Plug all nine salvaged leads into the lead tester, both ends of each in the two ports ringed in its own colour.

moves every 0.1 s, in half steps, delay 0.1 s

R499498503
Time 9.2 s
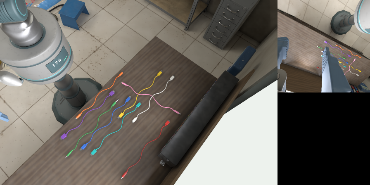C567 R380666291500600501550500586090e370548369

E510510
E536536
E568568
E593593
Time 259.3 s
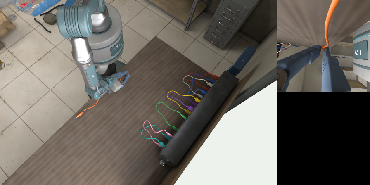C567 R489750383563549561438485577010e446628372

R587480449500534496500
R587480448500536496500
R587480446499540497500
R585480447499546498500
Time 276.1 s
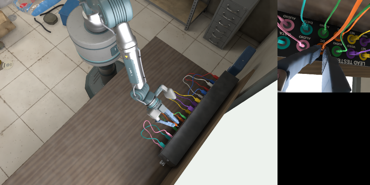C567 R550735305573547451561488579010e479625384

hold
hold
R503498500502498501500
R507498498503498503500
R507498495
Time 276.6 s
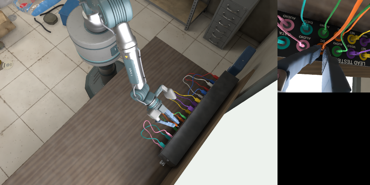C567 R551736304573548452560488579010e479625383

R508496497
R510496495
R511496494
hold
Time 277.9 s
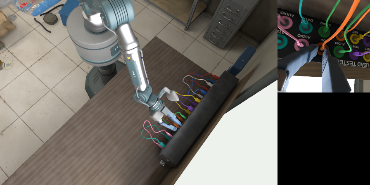C567 R553737303570549448563494578018e482626385

R494514505
R496508498
R496500498
R498496501
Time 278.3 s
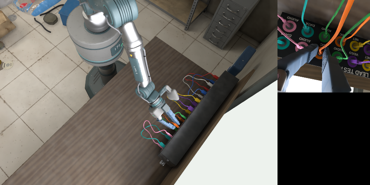C567 R552740304566550444565500576018e483627385

hold
R500498503500500500482
hold
hold
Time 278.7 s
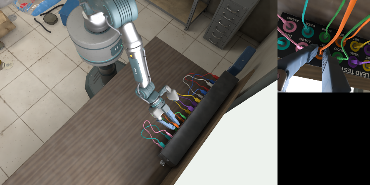C567 R552740304566550444565500576014e483627385

hold
hold
hold
R500496503
R504494499508500509500
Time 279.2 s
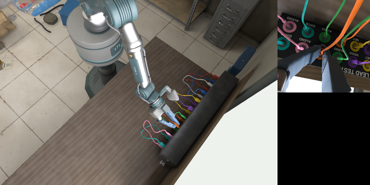C567 R552740304566550444565499576010e483627385

R509494495514500517500
R515492490512500514500
R519494486504500507500
R524494482
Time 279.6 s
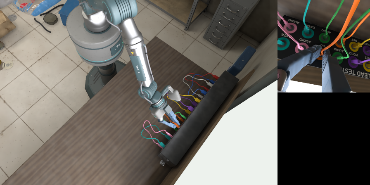C567 R552740304561560448565499576009e483625386

R527494479497500497500
R527494479496500495500
R528494478495500494500
R530494476493498492500
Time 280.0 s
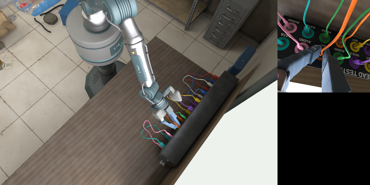C567 R553740303560560448566500575009e484626386

R527494479493498493500
R519494486
R512494495
R506494500
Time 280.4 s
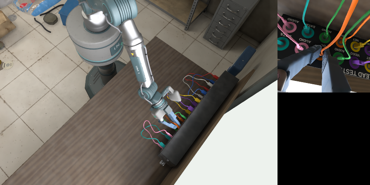C567 R553740303562557447566499576009e484626386

R501494504
R500494506
hold
hold
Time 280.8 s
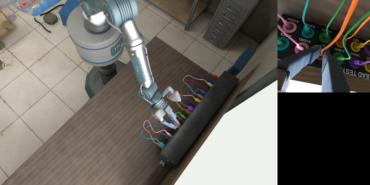C567 R553740303562557446566499576009e484626386

R501492504499500498510
R500492506499500498509
hold
hold
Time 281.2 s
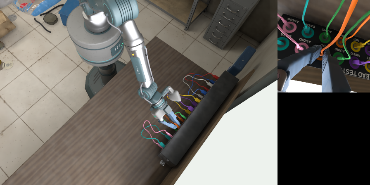C567 R553740303562557446566499575009e484625386

hold
hold
R498498501
hold
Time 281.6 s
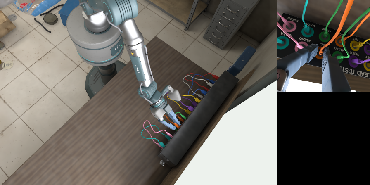C567 R553739303563556446566499576018e483625386

R494494508
R482486521
R470474532
R461466540
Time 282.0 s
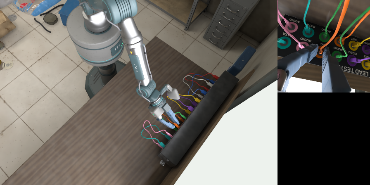C567 R549737307563556446566499576018e481621388

R454456545
R449446548
R450436552503500503522
R457428557505500503500
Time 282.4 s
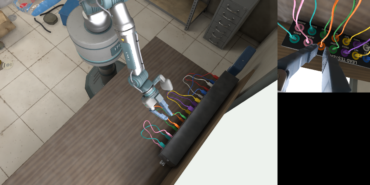C567 R539726316562557446566499575020e474609396

R468420557508498503500
R478416557511498506500
R485420552511500506500
R490430545510500505500
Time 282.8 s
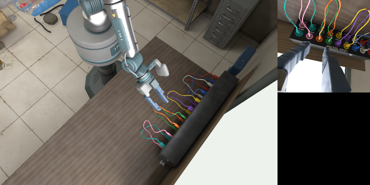C567 R534710328561562450565497575040e465595412

R493446534507500504500
R495462524506498503500
R497478514504498501500
R497490506
